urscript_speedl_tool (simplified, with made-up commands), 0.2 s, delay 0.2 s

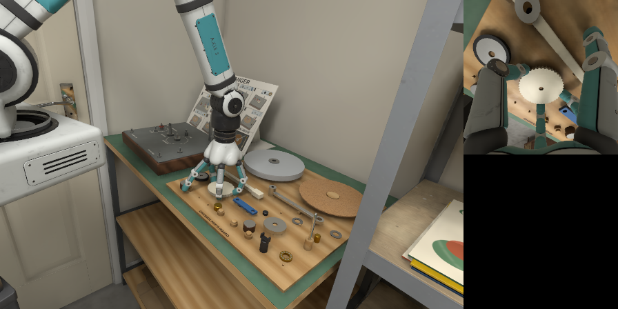R 1 412 679, 0 100 0, 53 0 -84, 72, tips 0 -43 146, 97 -31 141, 26 35 146, -27 36 146, -99 -32 140. Base. Camera 436, 3 41 91, 100 -8 0

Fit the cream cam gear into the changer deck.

speedl(in_tool([-0.004, -0.009, -0.092, 0.00, 0.00, 0.00]), a=5)
rq_move(163)
set_thumb([0.000, -0.005, 0.000])
set_index([-0.007, 0.004, 0.001])
set_middle([0.004, 0.005, 0.005])
set_ring([-0.001, 0.005, 0.002])
set_little([0.010, 0.003, 0.006])
set_base([0.000, 0.000, 0.00])
